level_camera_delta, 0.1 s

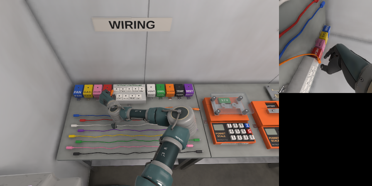R -165 827 519, 19 54 82, -97 0 23, 12, tips 15 27 124, 16 66 125, 6 43 74, -10 40 66, -22 39 59. Base. Camera 910, 1 84 54, 100 -1 0

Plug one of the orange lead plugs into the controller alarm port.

R497510520499500500501i500500500m500500499r499500500l500500500 B500500500
